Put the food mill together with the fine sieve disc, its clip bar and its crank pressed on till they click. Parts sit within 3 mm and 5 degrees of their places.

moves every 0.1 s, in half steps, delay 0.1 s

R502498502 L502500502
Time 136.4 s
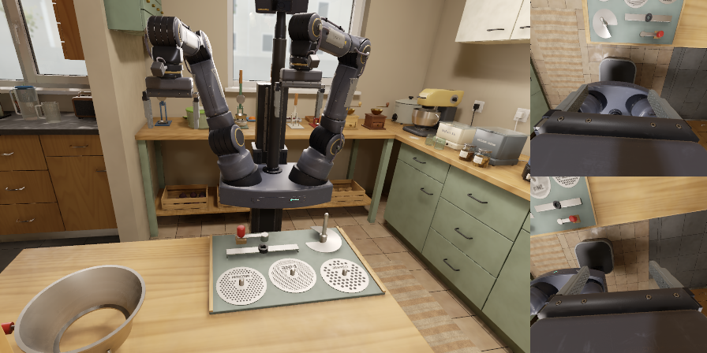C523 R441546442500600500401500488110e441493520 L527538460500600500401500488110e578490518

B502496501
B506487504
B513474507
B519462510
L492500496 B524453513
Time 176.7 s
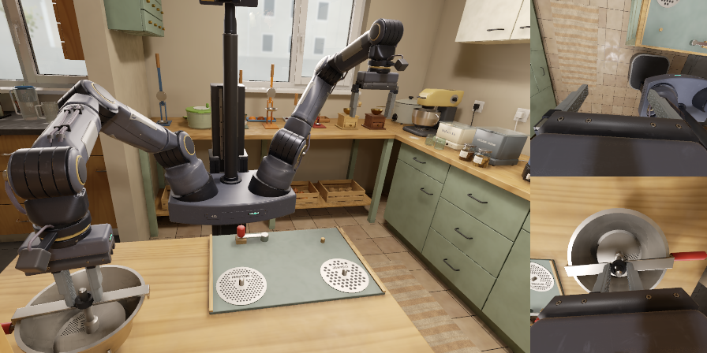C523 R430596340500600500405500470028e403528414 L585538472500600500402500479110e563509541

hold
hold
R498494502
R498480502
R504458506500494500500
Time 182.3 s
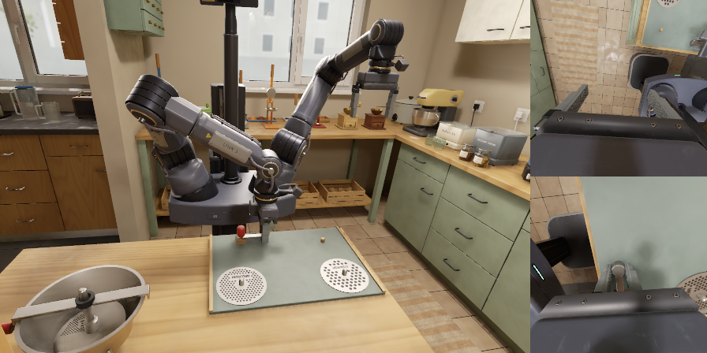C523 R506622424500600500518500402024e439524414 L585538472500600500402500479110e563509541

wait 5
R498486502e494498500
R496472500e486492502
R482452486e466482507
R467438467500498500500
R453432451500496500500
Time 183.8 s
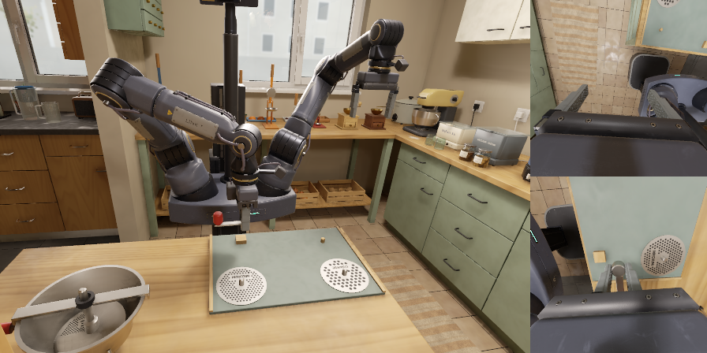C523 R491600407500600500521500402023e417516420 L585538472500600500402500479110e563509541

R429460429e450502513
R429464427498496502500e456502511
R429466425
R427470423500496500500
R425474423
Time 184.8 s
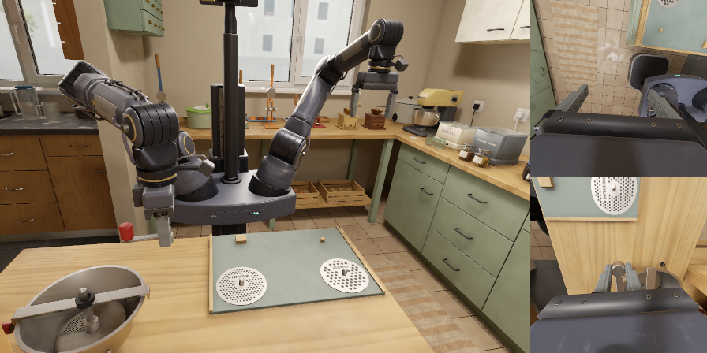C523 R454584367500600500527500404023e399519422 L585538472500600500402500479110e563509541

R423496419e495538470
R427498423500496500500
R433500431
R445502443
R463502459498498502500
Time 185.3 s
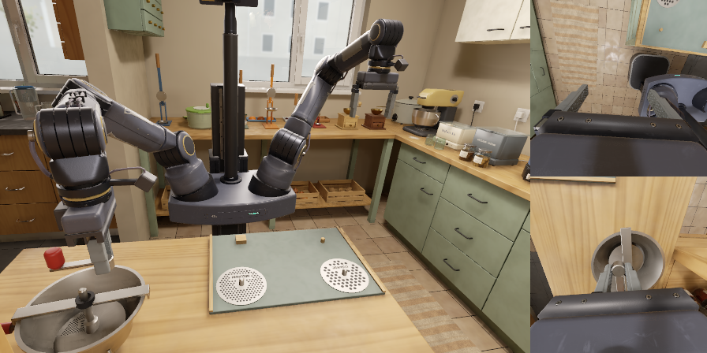C523 R435584346501600501530500405023e398528415 L585538472500600500402500479110e563509541

R480500478
R492498492
hold
hold
hold
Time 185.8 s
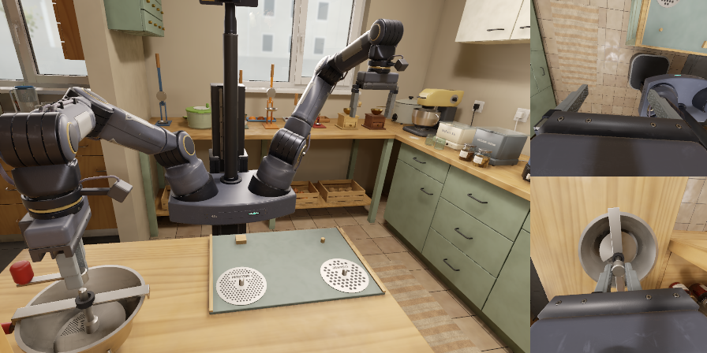C523 R429584340500600500531500405023e400531413 L585538472500600500402500479110e563509541

hold
hold
R502498502
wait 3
R498510504
R498522504
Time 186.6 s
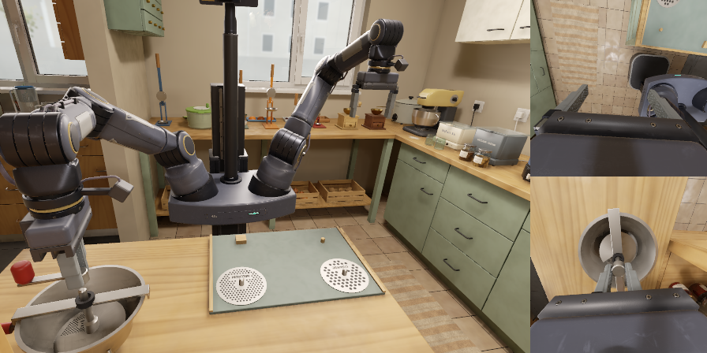C523 R430584340500600500531500405023e400531412 L585538472500600500402500479110e563509541

R498528502
R498528502
R498526502
R498522502
R500518502
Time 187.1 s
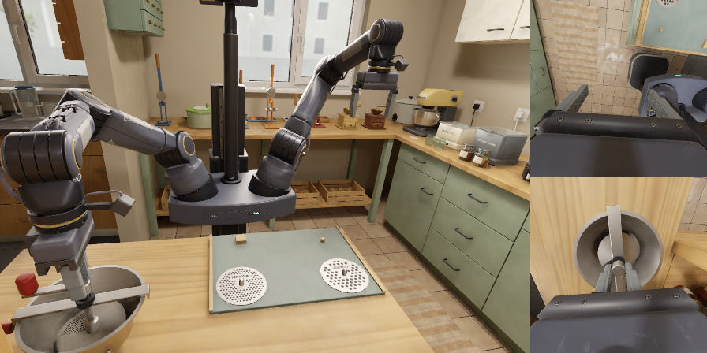C523 R429591340500600500531500405023e399533412 L585538472500600500402500479110e563509541

R500518502
R500526502
R500530500
R500530502
hold
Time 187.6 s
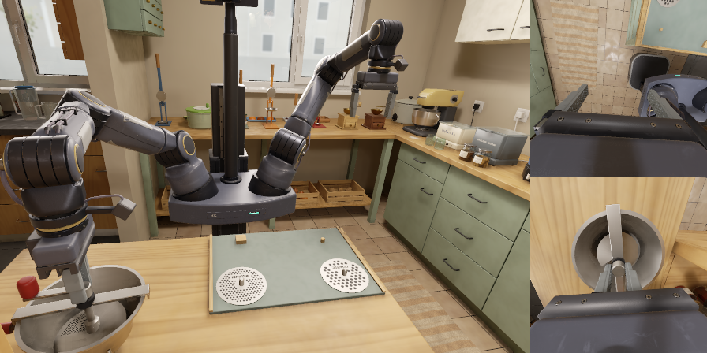C523 R429592340500600499531499405023e398533412 L585538472500600500402500479110e563508541

hold
R500516502
R500506502
R500498502
R500492502
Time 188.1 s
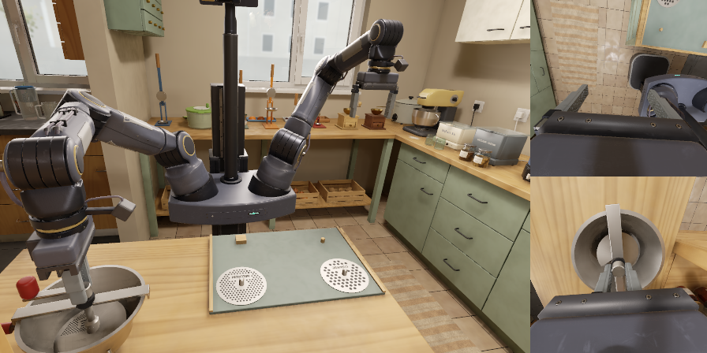C523 R429592340500600499531499405023e398533412 L585538472500600500402500479110e563509541

hold
hold
hold
hold
R500498502
R500502502500500500516
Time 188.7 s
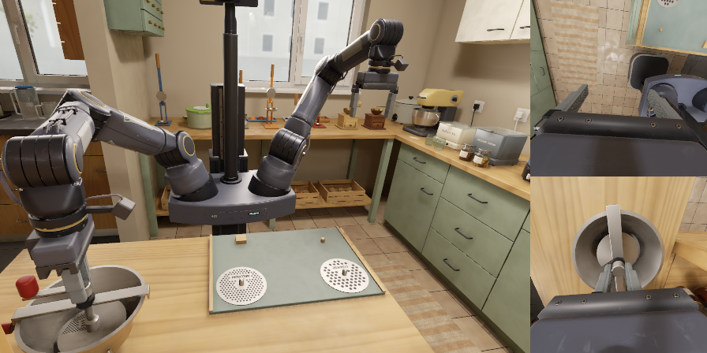C523 R429592340500600500531500405023e399533412 L585538472500600500402500479110e563509541

hold
hold
hold
R498496502
R498486502e498504500
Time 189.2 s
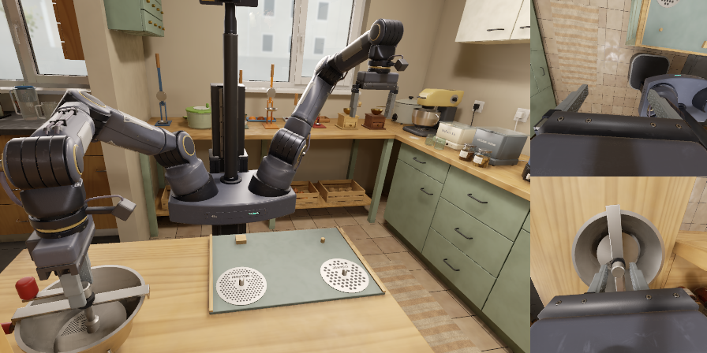C523 R430592340500600500531500405039e399533412 L585538472500600500402500479110e563509541

R500470502
R500446504
R500420508
R499410528
R499412550
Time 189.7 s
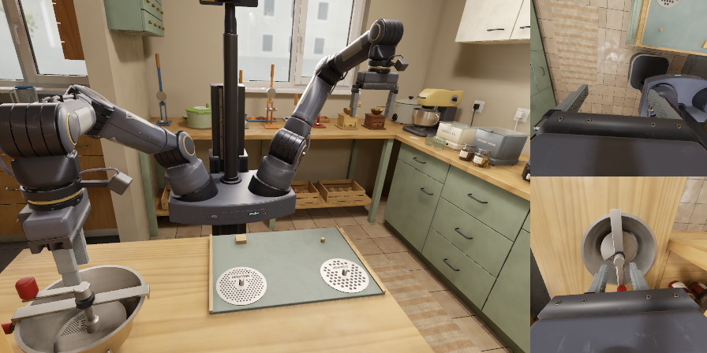C523 R429579341500600500531500405039e400530413 L585538472500600500402500479110e563509541

R497426568
R497444574
R497466558
R499478538
R500490518
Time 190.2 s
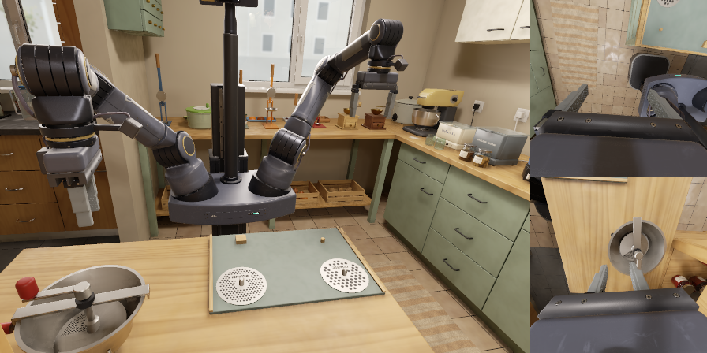C523 R429564356500600499531500405039e396518425 L585538472500600500402500479110e563509541

R500496508
hold
hold
hold
hold
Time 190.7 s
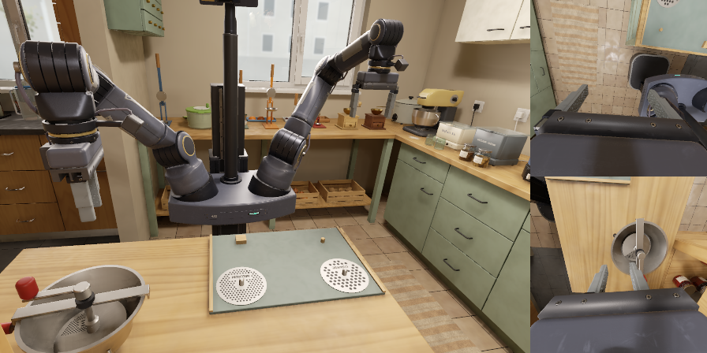C523 R429563358500600500531500405039e395517427 L585538472500600500402500479110e563509541

hold
hold
hold
hold
hold
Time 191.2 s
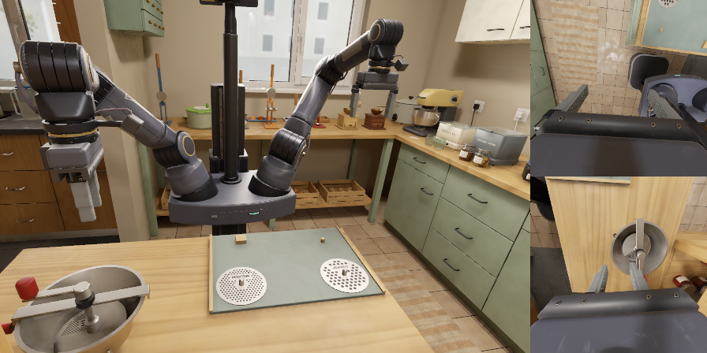C523 R429563358500600500531500405039e395517427 L585538472500600500402500479110e563509541

done
